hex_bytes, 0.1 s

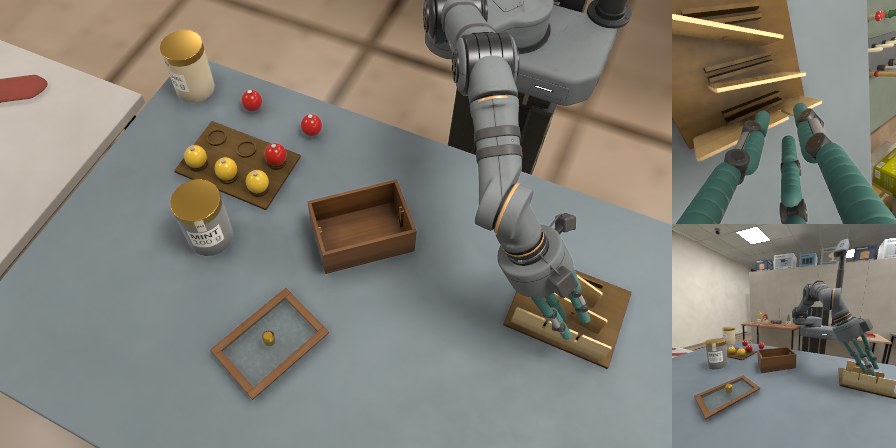R 343 1049 429, 48 84 -24, 88 -47 11, 32. Base. Camera 1142, -4 86 51, 100 5 0

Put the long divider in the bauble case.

8227BD867800800800C6B800800800
